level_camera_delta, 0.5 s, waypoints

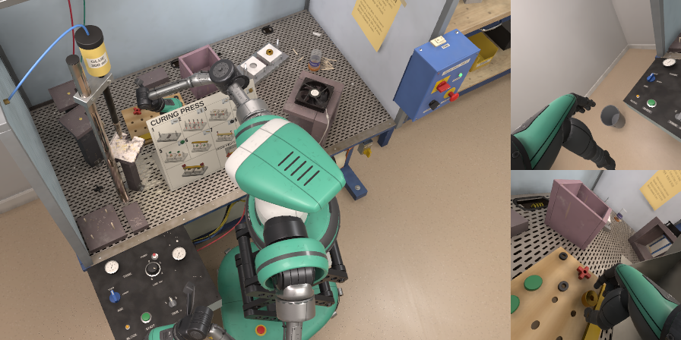R -264 1715 1275, 0 100 0, 88 0 48, 25, tips 15 19 124, 15 75 126, 6 43 74, -10 40 66, -22 39 59. L -192 1503 349, 0 100 0, 99 0 17, 96, tips 15 12 123, 21 -106 124, 4 -106 125, -13 -107 122, -28 -104 102. Base. Camera 1758, 3 86 52, 100 -4 0

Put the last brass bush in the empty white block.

R500508500500500500499t500501501i500498500m500500500r500500499l500500500 L500500500
